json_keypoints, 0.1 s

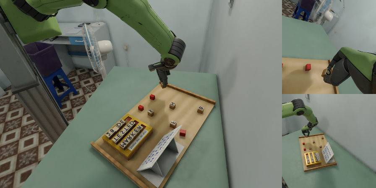R 418 -461 925, 10 -5 -99, 30 95 -2, 7, tips 15 31 124, 16 63 125, 6 44 64, -10 42 57. Base. Camera 46 -919 1361, 37 67 -64, 84 -54 -8
{"arm": {"points": [406.6, -454.8, 1044.0, 414.1, -474.1, 925.0, 422.4, -448.2, 924.4], "thumb": [15.1, 31.1, 124.0], "index": [15.9, 62.8, 124.8], "middle": [6.2, 43.8, 63.8], "ring": [-9.9, 41.6, 56.5]}, "base": [0.0, 0.0, 0.000]}

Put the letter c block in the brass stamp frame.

{"arm": {"points": [404.7, -452.4, 1066.7, 413.4, -469.9, 947.9, 419.5, -450.8, 947.2], "thumb": [16.9, 47.0, 119.2], "index": [18.0, 47.8, 119.9], "middle": [6.2, 44.8, 62.8], "ring": [-9.9, 43.6, 55.5]}}
